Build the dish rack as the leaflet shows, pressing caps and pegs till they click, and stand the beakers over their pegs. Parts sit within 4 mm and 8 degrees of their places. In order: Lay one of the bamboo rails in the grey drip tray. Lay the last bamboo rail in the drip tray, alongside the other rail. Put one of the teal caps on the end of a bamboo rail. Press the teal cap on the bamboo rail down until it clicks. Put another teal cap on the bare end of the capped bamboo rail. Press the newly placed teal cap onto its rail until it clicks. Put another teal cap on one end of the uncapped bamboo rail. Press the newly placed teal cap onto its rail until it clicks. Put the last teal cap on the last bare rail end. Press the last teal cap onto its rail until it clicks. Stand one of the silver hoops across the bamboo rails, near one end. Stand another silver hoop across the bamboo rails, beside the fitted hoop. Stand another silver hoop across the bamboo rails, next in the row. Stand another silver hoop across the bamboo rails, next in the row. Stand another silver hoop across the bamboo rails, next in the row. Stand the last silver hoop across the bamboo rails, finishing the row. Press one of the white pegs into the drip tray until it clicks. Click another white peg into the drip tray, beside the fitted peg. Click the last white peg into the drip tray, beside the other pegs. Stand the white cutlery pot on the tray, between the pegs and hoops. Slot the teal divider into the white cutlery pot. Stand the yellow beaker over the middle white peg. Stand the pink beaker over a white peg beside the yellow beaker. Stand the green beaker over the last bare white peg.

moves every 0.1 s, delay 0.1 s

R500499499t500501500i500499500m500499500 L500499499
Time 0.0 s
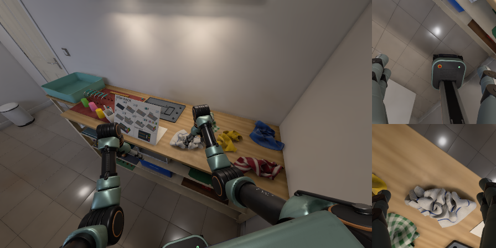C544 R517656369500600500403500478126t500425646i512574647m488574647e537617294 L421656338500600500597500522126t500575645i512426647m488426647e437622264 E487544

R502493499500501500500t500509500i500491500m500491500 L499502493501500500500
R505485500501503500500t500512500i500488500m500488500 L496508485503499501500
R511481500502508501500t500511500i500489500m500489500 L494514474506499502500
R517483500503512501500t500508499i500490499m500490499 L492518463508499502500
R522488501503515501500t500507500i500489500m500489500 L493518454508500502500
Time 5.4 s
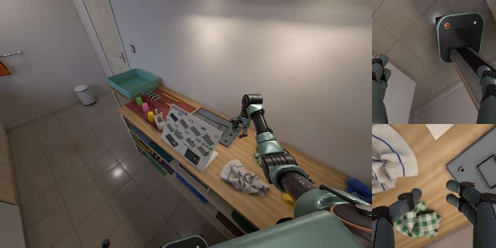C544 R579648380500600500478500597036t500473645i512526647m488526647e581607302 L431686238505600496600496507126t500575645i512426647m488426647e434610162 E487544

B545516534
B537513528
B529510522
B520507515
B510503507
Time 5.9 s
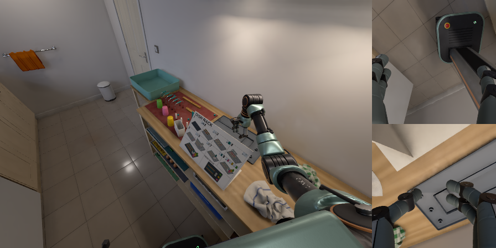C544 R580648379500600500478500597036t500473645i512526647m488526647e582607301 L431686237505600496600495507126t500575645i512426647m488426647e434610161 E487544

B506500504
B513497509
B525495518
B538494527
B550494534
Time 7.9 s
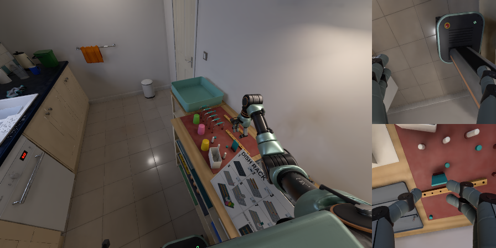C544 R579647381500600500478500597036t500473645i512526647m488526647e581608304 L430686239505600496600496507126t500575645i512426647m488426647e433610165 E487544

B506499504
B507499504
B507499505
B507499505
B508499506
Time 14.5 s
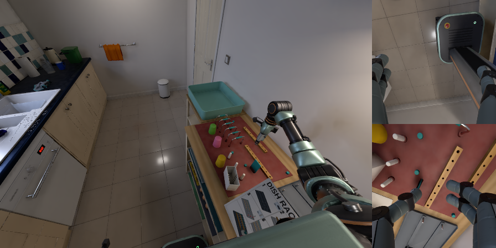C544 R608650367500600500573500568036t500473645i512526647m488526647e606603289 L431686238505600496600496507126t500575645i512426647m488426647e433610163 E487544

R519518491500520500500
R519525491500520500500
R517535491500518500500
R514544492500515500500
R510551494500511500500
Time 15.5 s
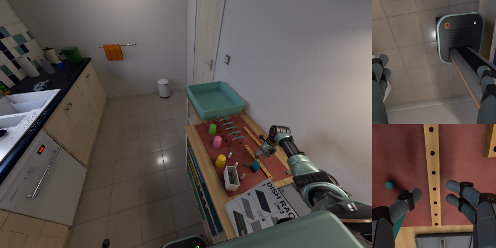C544 R621684361500600500596500527036t500473645i512526647m488526647e602608286 L431686238505600496600496507126t500575645i512426647m488426647e433610163 E487544

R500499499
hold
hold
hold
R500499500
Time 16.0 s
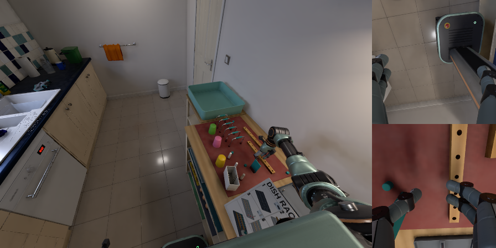C544 R620685361500600500596500527036t500473645i512526647m488526647e601609286 L430686238505600496600496507126t500575645i512426647m488426647e433610164 E487544

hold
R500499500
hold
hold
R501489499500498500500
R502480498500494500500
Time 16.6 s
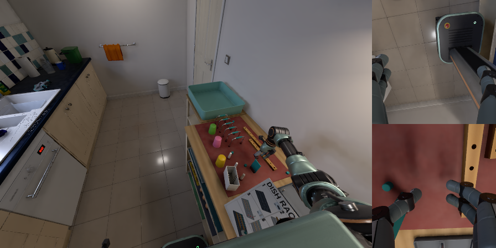C544 R621685361500600500596500527036t500473645i512526647m488526647e601608286 L431686238505600496600496507126t500575645i512426647m488426647e433610164 E487544

R504477497500489500500
R505480497500485500500
R507483496500482500500
R507487496500481500500
R507489496500480500500
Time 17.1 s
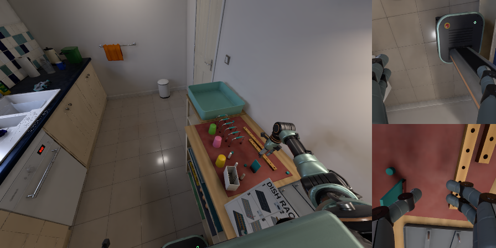C544 R623675361500600500588500547036t500473645i512526647m488526647e607606283 L430686238505600496600496507126t500575645i512426647m488426647e433610164 E487544

R506491496500480500500
R507493496500480500500
R507494496500481500500
R507495496500481501500
R507495496500480500500
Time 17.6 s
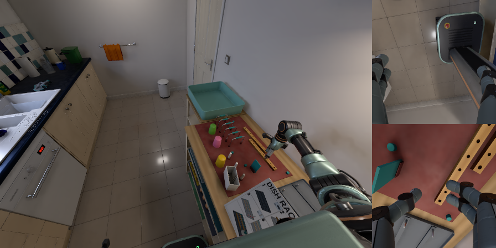C544 R626671359500600500566500576036t500473645i512526647m488526647e611603281 L430686238505600496600496507126t500575645i512426647m488426647e433610164 E487544

R506496496500481500500
R506496496500481500500
R507496496500481500500
R507497496500481500500
R507498496500481500500
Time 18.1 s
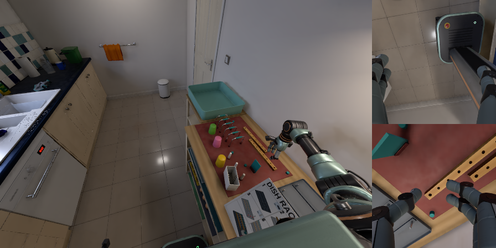C544 R630669357500600500534500594036t500473645i512526647m488526647e614601280 L430686238505600496600496507126t500575645i512426647m488426647e433610164 E487544

R507498496500480500500
R507498496500481500500
R507498496500481500500
R506498496500480500500
R506499496500480500500
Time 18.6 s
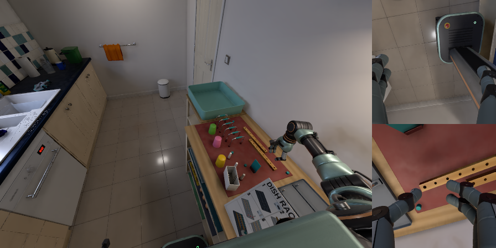C544 R634669355500600500499500600036t500473645i512526647m488526647e615599279 L430686238505600496600496507126t500575645i512426647m488426647e433610164 E487544

R507499496500481500500
R507499496500481500500
R506499496500481500500
R506499496500481500500
R507499496500481500500
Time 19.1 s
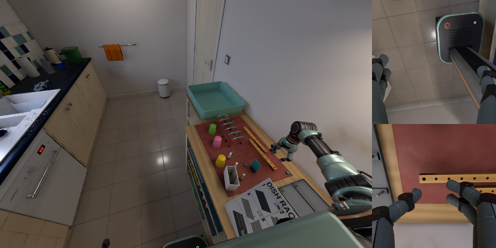C544 R637669353499600500463500593036t500473645i512526647m488526647e617597278 L430686238505600496600496507126t500575645i512426647m488426647e433610164 E487544

R507499496500480500500
R507499496500480499500
R506499497500481499500
R506499497500481500500
R506499496501481500500
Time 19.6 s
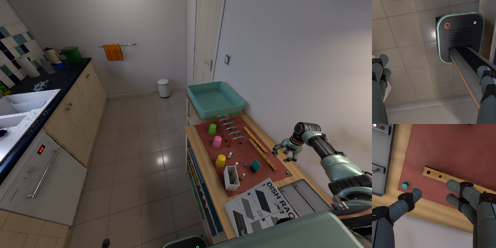C544 R641669352500600500433500574036t500473645i512526647m488526647e618596277 L430686238505600496600496507126t500575645i512426647m488426647e433610164 E487544

R507499496501480500500
R507499496500481500500
R507499496500481500500
R506499496500481500500
R506499496500480500500
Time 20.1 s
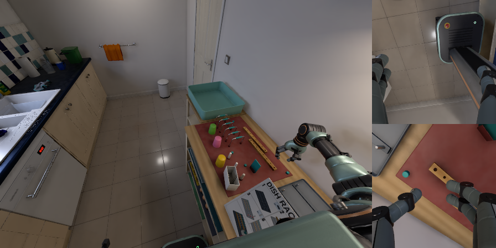C544 R645669350500600500411500546036t500473645i512526647m488526647e619595276 L430686238505600496600496507126t500575645i512426647m488426647e433610164 E487544

R506499496500480500500
R506499496500481500500
R507499496500481500500
R507499496500481500500
R506499496500481500500
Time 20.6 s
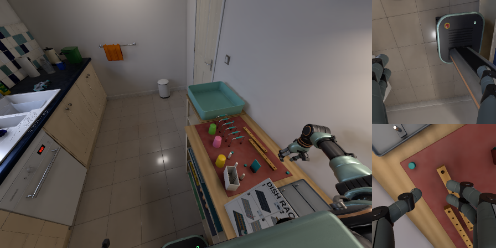C544 R648669348499600500401499511036t500473645i512526647m488526647e620593276 L430686238505600496600496507126t500575645i512426647m488426647e433610164 E487544

R506499496500481499500
R506499497500483499500
R505499497500487500500
R503499498500490500500
hold
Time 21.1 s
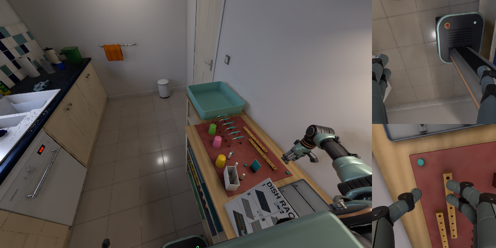C544 R652669347500600500402500480036t500473645i512526647m488526647e621592276 L430686238505600496600496507126t500575645i512426647m488426647e433610164 E487544

hold
R499499499500500500500
hold
B501500500
B509502503
B524506507
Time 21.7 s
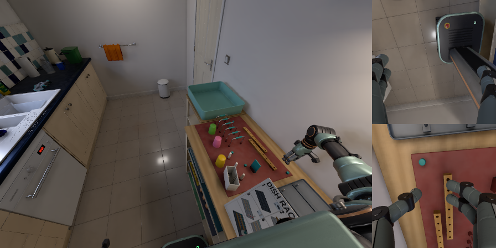C544 R652669347500600500403500475036t500473645i512526647m488526647e621592276 L430686238505600496600496507126t500575645i512426647m488426647e433610164 E487544

B539510512
B547514514
B547514514
B537512511
B522507507
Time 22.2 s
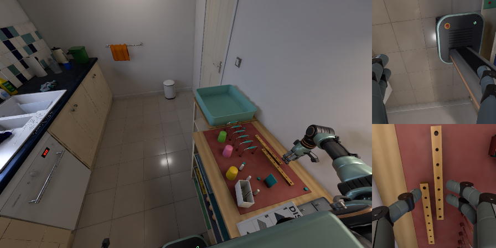C545 R652669346500600499403500475036t500473645i512526647m488526647e623592271 L430687237505600495600495507126t500575645i512426647m488426647e434610160 E487544

hold
hold
hold
hold
hold
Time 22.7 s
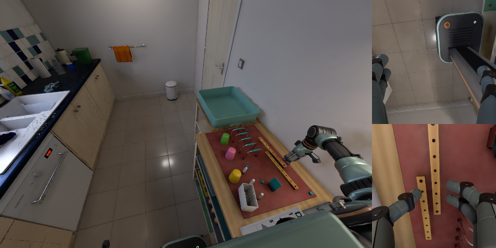C544 R652669347500600500403500475036t500473645i512526647m488526647e620592277 L430686239504600496600496507126t500575645i512426647m488426647e432610165 E487544

R495500506
hold
hold
hold
hold
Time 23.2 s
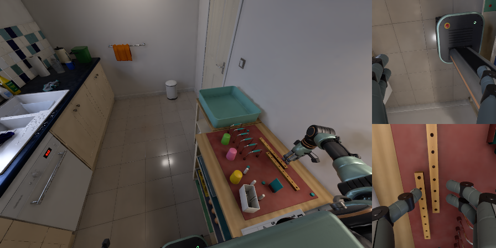C544 R652669346500600500403500475036t500473645i512526647m488526647e621592275 L430686238505600496600496507126t500575645i512426647m488426647e433610163 E487544

R499499499
R498503501e500505500 L498505501e500505500
R498511501e500513500 L498513501e500513500
R499519499e499520501 L499520500e501520500
R499523499e498523501 L500524499e502522500
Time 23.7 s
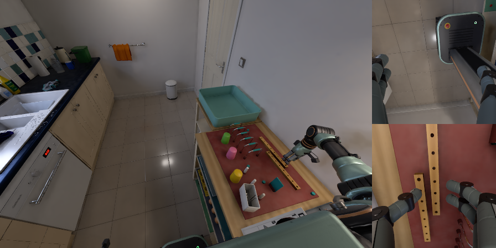C544 R652669347500600500403500475036t500473645i512526647m488526647e621591276 L430687238505600496600496507126t500575645i512426647m488426647e433609164 E487544

R500524499e498523501 L500524498e502522500
R500519499e500520500 L499519499e500520500
R499512499e503516498 L499513499e497517499
hold
hold
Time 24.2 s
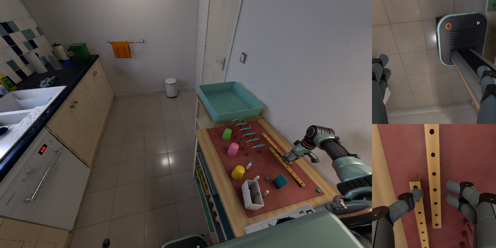C544 R652669347500600500403500475036t500473645i512526647m488526647e621592276 L430686238505600496600496507126t500575645i512426647m488426647e433610164 E487544

hold
hold
hold
E495501
E474505
E442510
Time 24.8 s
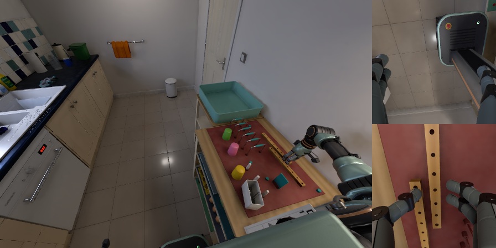C544 R652669347500600500403500475036t500473645i512526647m488526647e621592276 L430686238505600496600496507126t500575645i512426647m488426647e433610163 E487544

E410516
E390519
E388520
E406517
E438511
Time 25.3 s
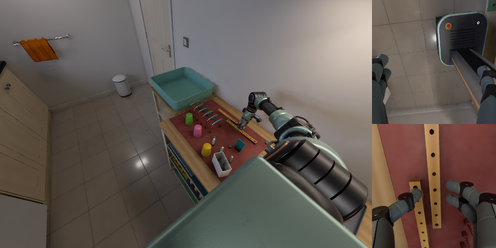C549 R588667401500600500423500437036t500473645i512526647m488526647e590591324 L433685209506600498587496548126t500575645i512426647m488426647e467609143 E462549

hold
hold
hold
hold
hold
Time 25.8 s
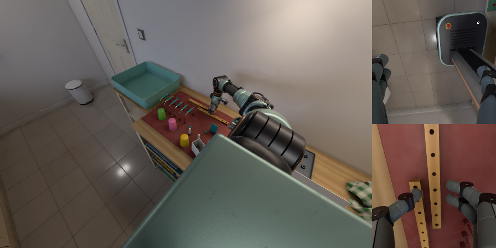C551 R550667417500600500438500422036t500473645i512526647m488526647e568590341 L439684196506600499575496566126t500575645i512426647m488426647e487608138 E450551

hold
R499503499
R499507499
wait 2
R500499498
hold
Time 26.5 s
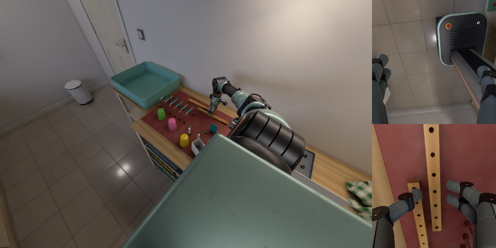C551 R550669417500600500438500422036t500473645i512526647m488526647e567591341 L439684196506600499575496566126t500575645i512426647m488426647e487608138 E450551

hold
hold
hold
R499498499
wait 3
R500507499
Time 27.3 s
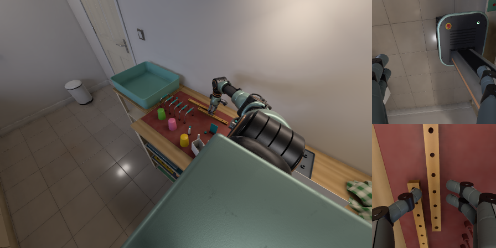C551 R549669417500600500438500422036t500473645i512526647m488526647e567591341 L439684196506600499575496566126t500575645i512426647m488426647e487608138 E450551

R500515499
R500519498
R500517499
R500514499
R499513498
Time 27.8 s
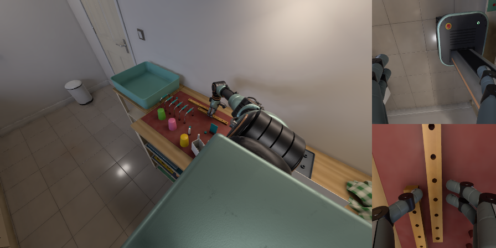C551 R550676417500600500438500422034t500475644i512526647m488526647e562595342 L439684196506600500575496566126t500575645i512426647m488426647e487608139 E450551

R499513498
R499513498t500497502
hold
Rt500496503 L500499503
Rt500499503i500496500m500496500
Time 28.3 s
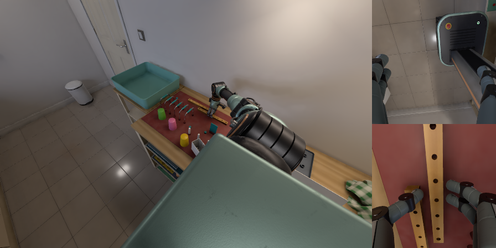C551 R550676419501600502438503422033t500476644i512526647m488526647e561596343 L439684197506600500575495566126t500575645i512426647m488426647e487608140 E450551

Rt500501502i500495500m500495500
Rt500502502i500495500m500495500
Ri500495500m500495500
Rt500501502i500495500m500495500
Rt500497501i500495500m500495500
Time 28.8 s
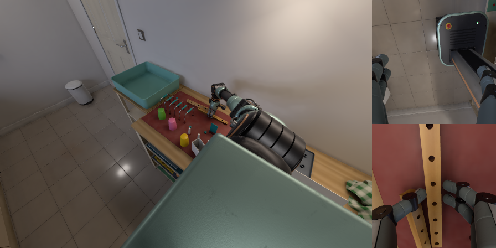C551 R550679417501600501438501422024t500479645i512520647m488520647e561596342 L439684197506600500575496566126t500575645i512426647m488426647e487608139 E450551

Ri500495500m500495500
Rt500498500i500495500m500495500
Ri500495500m500495500
Ri500494500m500495500
Ri500499500m500494500
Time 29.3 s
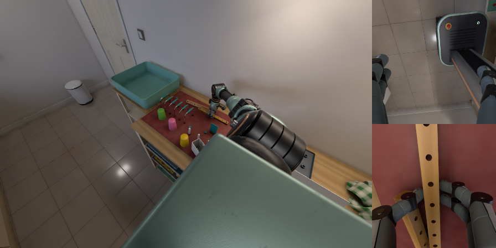C551 R550680417500600500438500422020t500477646i512515647m488515647e559596342 L439684196506600499575496566126t500575645i512426647m488426647e487608139 E450551

Rt500504499i500497499m500497499
Rt500509497i500495497m500495497
Rt500513496i500492496m500493496
Rt500512496
Ri500492497m500492497
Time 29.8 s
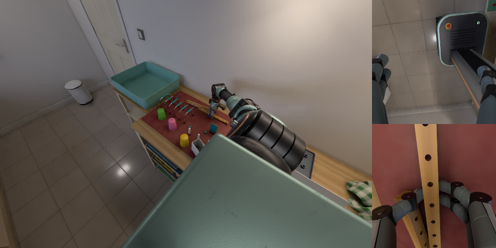C551 R550680417500600500438500422017t500479645i512513646m488513646e559596342 L439684196506600499575496566126t500575645i512426647m488426647e487608138 E450551

hold
hold
R499491499
R500484499
R502477499500499500500
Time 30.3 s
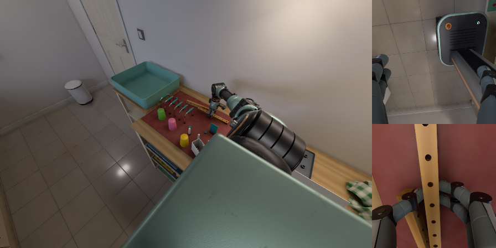C551 R549678417500600500438500421017t500479645i512513646m488513646e560596341 L439684196506600499575496566126t500575645i512426647m488426647e487608138 E450551

R505473499500497500500
R510474499500494500500
R515479500500491500500
R520487501500488501500
R521494501500487501500
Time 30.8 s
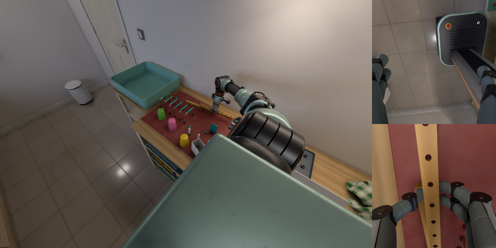C551 R554666417500600500447500415017t500479645i512513646m488513647e569589341 L439684196506600499575496566126t500575645i512426647m488426647e487608138 E450551

R518498500500489500500
R512499500500493500500
hold
R502498499500499500500
hold
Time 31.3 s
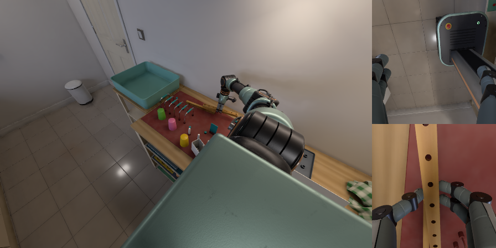C551 R561666418499600500459499409017t500479645i512513646m488513647e571586342 L439684196506600499575496566126t500575645i512426647m488426647e487608138 E450551

hold
B499500499
B492502490
B478507474
B463512458
B452515447
